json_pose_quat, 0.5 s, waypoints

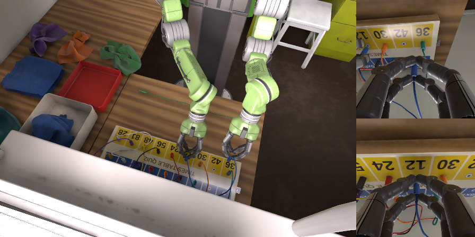R 585 55 82, 55 0 -84, 0 100 0, 0, tips 18 -6 146, 18 7 147, -18 11 147, -18 -7 147. L 569 210 162, 47 -5 -88, 10 99 0, 0, tips 18 6 147, 18 -6 147, -18 -12 147, -18 6 147. Base. Camera 911 99 942, -46 -13 -88, -30 95 2
{"right": {"position": [0.585, 0.055, 0.082], "rotation": [0.286, -0.001, 0.958, 0.000], "gripper": 0.000, "thumb": [0.018, -0.006, 0.146], "index": [0.018, 0.007, 0.147], "middle": [-0.018, 0.011, 0.147], "ring": [-0.018, -0.007, 0.147]}, "left": {"position": [0.569, 0.210, 0.162], "rotation": [0.241, 0.050, 0.969, -0.012], "gripper": 0.000, "thumb": [0.018, 0.006, 0.147], "index": [0.018, -0.006, 0.147], "middle": [-0.018, -0.012, 0.147], "ring": [-0.018, 0.006, 0.147]}, "base": [0.000, 0.000, 0.000]}

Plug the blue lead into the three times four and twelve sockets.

{"right": {"position": [0.585, 0.055, 0.077], "thumb": [0.018, -0.002, 0.145], "index": [0.018, 0.002, 0.145], "middle": [-0.018, 0.003, 0.144], "ring": [-0.018, 0.000, 0.144]}, "left": {"position": [0.569, 0.210, 0.161], "thumb": [0.018, 0.001, 0.145], "index": [0.018, 0.001, 0.144], "middle": [-0.018, -0.005, 0.144], "ring": [-0.018, 0.000, 0.144]}}
